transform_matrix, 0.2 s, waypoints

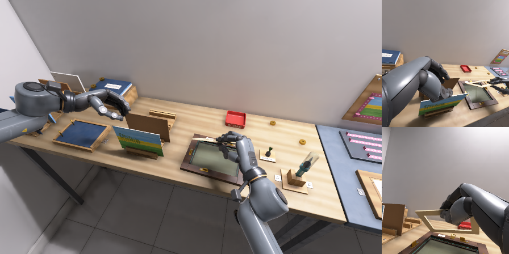R 518 -98 982, 69 59 -41, 64 -24 73, 0, tips 16 39 122, 24 52 125, 6 53 124, -13 47 121. L 579 223 1056, -20 -78 -60, -97 24 0, 24, tips 17 -27 123, 25 -67 124, 6 -67 124, -14 -67 121. Base. Head 0 45. Camera 132 0 1435, 71 0 -70, 0 -100 0
right matrix: -0.336 0.636 0.694 0.518 0.771 -0.237 0.591 -0.098 0.541 0.734 -0.411 0.982; gripper: 0.000; thumb: 0.016 0.039 0.122; index: 0.024 0.052 0.125; middle: 0.006 0.053 0.124; ring: -0.013 0.047 0.121
left matrix: -0.144 -0.970 -0.197 0.579 -0.577 0.244 -0.779 0.223 0.804 0.001 -0.595 1.056; gripper: 0.024; thumb: 0.017 -0.027 0.123; index: 0.025 -0.067 0.124; middle: 0.006 -0.067 0.124; ring: -0.014 -0.067 0.121
base: 0.000 0.000 0.000
head: 0.001 0.781

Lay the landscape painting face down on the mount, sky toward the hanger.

right matrix: -0.312 0.613 0.726 0.519 0.780 -0.271 0.564 -0.093 0.542 0.743 -0.394 0.970; thumb: 0.021 0.066 0.110; index: 0.022 0.033 0.116; middle: 0.006 0.043 0.119; ring: -0.013 0.048 0.120
left matrix: -0.144 -0.970 -0.197 0.576 -0.584 0.244 -0.774 0.221 0.799 0.004 -0.602 1.036; ring: -0.015 -0.067 0.121
head: 0.002 0.780
